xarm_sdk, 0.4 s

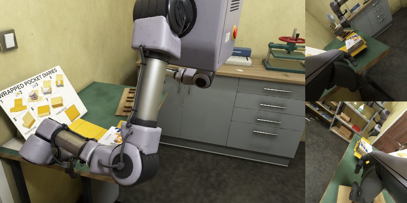R 354 -265 902, -1 8 -100, -8 99 8, 11, tips 16 29 108, 22 65 109, 5 44 75, -11 40 66, -27 38 60. L 331 290 902, 1 -9 -100, -19 98 -9, 12, tips 41 -41 111, 25 -89 119, 5 -47 96, -11 -38 76, -27 -37 64. Base. Camera -219 744 1518, 41 -80 -44, -88 -47 3
right.set_servo_cartesian([354.3, -264.6, 902.2, 175.3, 0.0, -175.3])
right.set_gripper_position(93)
right.move_thumb(15.8, 28.6, 108.2)
right.move_index(22.5, 64.7, 109.4)
right.move_middle(5.0, 43.5, 74.7)
right.move_ring(-11.3, 40.0, 66.4)
right.move_little(-27.0, 37.5, 60.0)
left.set_servo_cartesian([330.9, 290.3, 901.9, -175.0, -0.2, -168.7])
left.set_gripper_position(104)
left.move_thumb(40.6, -41.1, 111.5)
left.move_index(24.5, -89.0, 118.9)
left.move_middle(5.0, -46.8, 96.2)
left.move_ring(-10.9, -38.1, 76.4)
left.move_little(-26.8, -36.7, 64.1)
base.move(0.0, 0.0, 0.0)

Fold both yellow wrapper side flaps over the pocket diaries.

right.set_servo_cartesian([354.5, -264.3, 902.3, 175.3, 0.0, -175.3])
right.set_gripper_position(95)
right.move_thumb(15.9, 28.8, 108.2)
right.move_index(22.4, 64.9, 109.7)
right.move_middle(5.0, 43.6, 74.5)
right.move_ring(-11.3, 40.3, 66.3)
right.move_little(-27.0, 37.5, 59.6)
left.set_servo_cartesian([331.0, 290.2, 901.9, -175.0, -0.2, -168.8])
left.set_gripper_position(238)
left.move_thumb(55.3, -104.0, 74.9)
left.move_index(30.1, -139.8, 100.7)
left.move_middle(5.0, -152.8, 102.4)
left.move_ring(-19.8, -138.9, 103.3)
left.move_little(-44.5, -120.6, 86.1)
